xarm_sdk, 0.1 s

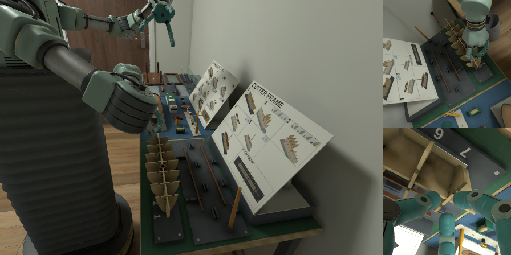R 388 -192 926, 34 -5 -94, 12 99 -1, 19, tips 0 -17 147, 14 8 146, -17 9 147. L 478 30 1272, -23 -83 -50, -96 28 -3, 142, tips 0 82 147, 71 -41 147, -71 -41 147. Base. Camera 249 -878 1367, 34 79 -51, 93 -36 7
right.set_servo_cartesian([388.0, -192.3, 926.2, -179.5, 20.2, 173.2])
right.set_gripper_position(111)
right.move_thumb(0.0, -16.8, 146.7)
right.move_index(14.1, 8.0, 146.2)
right.move_middle(-16.6, 9.0, 147.4)
left.set_servo_cartesian([477.8, 29.6, 1272.2, -177.0, -59.8, -109.0])
left.set_gripper_position(850)
left.move_thumb(0.0, 82.0, 146.6)
left.move_index(71.1, -41.0, 146.5)
left.move_middle(-71.1, -41.0, 146.5)
base.move(0.0, 0.0, 0.0)

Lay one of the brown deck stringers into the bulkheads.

right.set_servo_cartesian([423.1, -239.6, 938.8, -177.2, 17.0, 188.6])
right.set_gripper_position(126)
right.move_thumb(0.0, -17.9, 146.7)
right.move_index(16.1, 8.7, 146.2)
right.move_middle(-16.2, 9.3, 147.1)
left.set_servo_cartesian([477.4, 29.2, 1272.4, -177.0, -59.7, -109.0])
base.move(0.0, 0.1, 0.0)
